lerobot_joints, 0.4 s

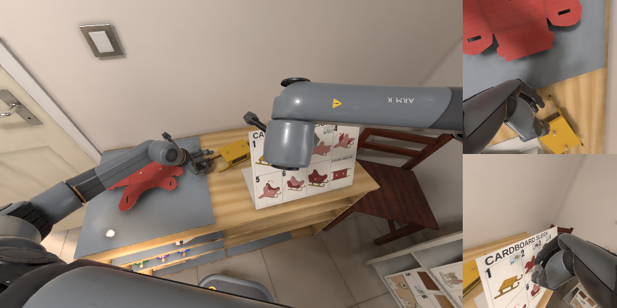R joints 88 58 -74 128 -127 104 -48, 476 -79 283, 33 11 -94, 71 -69 16, 13, tips 16 32 124, 25 62 124, 6 61 124, -14 43 56. L joints 15 58 -32 95 -107 44 -26, 572 186 68, 70 -66 -27, 20 -19 96, 29, tips 17 -24 123, 26 -69 125, 6 -70 124, -13 -41 67. Torso joints 638. Base. Head 10 50. Camera 126 13 648, 63 11 -77, 17 -99 0
{"right_j1.pos": 88.1, "right_j2.pos": 58.4, "right_j3.pos": -73.9, "right_j4.pos": 128.0, "right_j5.pos": -127.3, "right_j6.pos": 103.8, "right_j7.pos": -47.5, "right_grip.pos": 14, "right_thumb_x.pos": 16.4, "right_thumb_y.pos": 31.6, "right_thumb_z.pos": 123.8, "right_index_x.pos": 24.8, "right_index_y.pos": 61.6, "right_index_z.pos": 124.1, "right_middle_x.pos": 5.6, "right_middle_y.pos": 61.3, "right_middle_z.pos": 124.3, "right_ring_x.pos": -13.6, "right_ring_y.pos": 43.2, "right_ring_z.pos": 56.1, "left_j1.pos": 14.6, "left_j2.pos": 57.8, "left_j3.pos": -32.2, "left_j4.pos": 94.6, "left_j5.pos": -106.5, "left_j6.pos": 44.3, "left_j7.pos": -26.4, "left_grip.pos": 30, "left_thumb_x.pos": 16.5, "left_thumb_y.pos": -23.9, "left_thumb_z.pos": 123.3, "left_index_x.pos": 25.6, "left_index_y.pos": -69.5, "left_index_z.pos": 124.9, "left_middle_x.pos": 5.6, "left_middle_y.pos": -69.6, "left_middle_z.pos": 124.3, "left_ring_x.pos": -13.1, "left_ring_y.pos": -40.7, "left_ring_z.pos": 66.5, "t1.pos": 637.8, "forward.pos": 0.0, "left.pos": 0.0, "turn_left.pos": 0.0, "pan.pos": 9.9, "tilt.pos": 50.1}

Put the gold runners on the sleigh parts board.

{"right_j1.pos": 88.1, "right_j2.pos": 58.5, "right_j3.pos": -73.9, "right_j4.pos": 127.9, "right_j5.pos": -127.4, "right_j6.pos": 103.7, "right_j7.pos": -47.6, "right_grip.pos": 0, "right_thumb_x.pos": 18.1, "right_thumb_y.pos": 47.4, "right_thumb_z.pos": 118.9, "right_index_x.pos": 23.9, "right_index_y.pos": 54.7, "right_index_z.pos": 121.9, "right_middle_x.pos": 5.6, "right_middle_y.pos": 52.9, "right_middle_z.pos": 120.6, "right_ring_x.pos": -13.4, "right_ring_y.pos": 43.3, "right_ring_z.pos": 56.1, "left_j1.pos": 17.5, "left_j2.pos": 54.7, "left_j3.pos": -33.8, "left_j4.pos": 91.6, "left_j5.pos": -108.4, "left_j6.pos": 44.8, "left_j7.pos": -25.7, "left_grip.pos": 31, "left_thumb_x.pos": 16.6, "left_thumb_y.pos": -23.3, "left_thumb_z.pos": 123.4, "left_index_x.pos": 25.7, "left_index_y.pos": -69.8, "left_index_z.pos": 124.1, "left_middle_x.pos": 5.6, "left_middle_y.pos": -69.7, "left_middle_z.pos": 124.3, "left_ring_x.pos": -13.3, "left_ring_y.pos": -40.7, "left_ring_z.pos": 66.6, "t1.pos": 637.7, "forward.pos": 0.0, "left.pos": 0.0, "turn_left.pos": 0.0, "pan.pos": 9.9, "tilt.pos": 49.9}
